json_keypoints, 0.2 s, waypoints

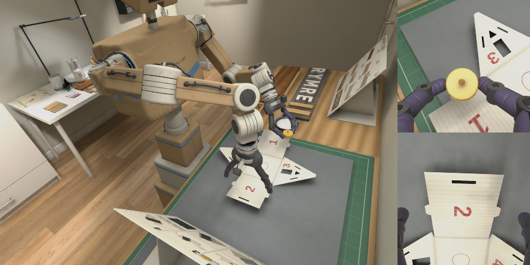R 494 -244 940, 0 0 -100, -100 0 0, 126, tips 0 -74 147, 0 74 147. L 544 42 943, 58 -38 -72, -54 -84 0, 33, tips 0 23 146, 0 -26 147. Base. Camera 677 -685 1529, -49 62 -61, 84 52 -14
{"right": {"points": [493.8, -244.0, 1059.9, 566.7, -244.4, 939.8, 420.6, -244.2, 940.0], "thumb": [0.0, -74.4, 146.5], "index": [0.0, 74.1, 146.9]}, "left": {"points": [474.3, 86.7, 1029.5, 529.7, 19.3, 943.0, 558.4, 64.0, 942.9], "thumb": [0.0, 23.3, 145.9], "index": [0.0, -26.4, 146.7]}, "base": [0.0, 0.0, 0.000]}

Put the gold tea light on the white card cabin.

{"right": {"points": [491.9, -246.5, 1063.8, 555.1, -246.3, 943.0, 425.7, -237.2, 944.9], "thumb": [0.0, -62.4, 146.5], "index": [0.0, 62.1, 146.9]}, "left": {"points": [474.5, 86.9, 1029.2, 534.2, 25.7, 942.9, 554.5, 57.2, 942.8], "thumb": [0.0, 19.0, 144.6], "index": [0.0, -20.7, 145.4]}, "base": [0.2, -0.5, 0.000]}
